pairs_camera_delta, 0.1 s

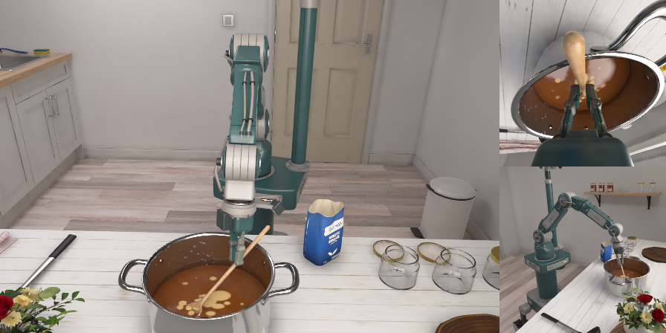R -27 188 828, -5 97 23, 51 22 -83, 8. Base. Camera 647, 1 -91 -42

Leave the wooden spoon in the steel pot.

position x=-3 y=+6 z=+2 rotation rx=-0.4 ry=-0.3 rz=+0.4 grip=-8 | base forward=+0 left=+0 turn_left=+0.0
